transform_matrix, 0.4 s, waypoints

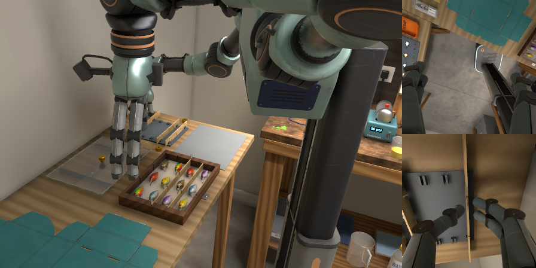R 466 -591 59, 11 -4 -99, 94 -32 12, 12, tips 0 -15 146, 12 14 146, -12 14 147. L 315 326 461, 0 0 -100, 0 -100 0, 126, tips 0 75 145, 12 -74 147, -12 -74 147. Base. Camera 212 856 763, 0 -89 -46, -100 -3 7
right matrix: 0.327 0.938 0.112 0.466 0.945 -0.324 -0.042 -0.591 -0.003 0.120 -0.993 0.059; gripper: 0.012; thumb: 0.000 -0.015 0.146; index: 0.012 0.014 0.146; middle: -0.012 0.014 0.147
left matrix: 1.000 0.000 -0.002 0.315 0.000 -1.000 0.001 0.326 -0.002 -0.001 -1.000 0.461; gripper: 0.126; thumb: 0.000 0.075 0.145; index: 0.012 -0.074 0.147; middle: -0.012 -0.074 0.147
base: 0.000 0.000 0.000

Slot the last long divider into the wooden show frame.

right matrix: 0.346 0.932 0.108 0.469 0.938 -0.343 -0.043 -0.586 -0.003 0.116 -0.993 0.030
left matrix: 1.000 0.000 -0.003 0.315 0.000 -1.000 0.000 0.326 -0.003 0.000 -1.000 0.461
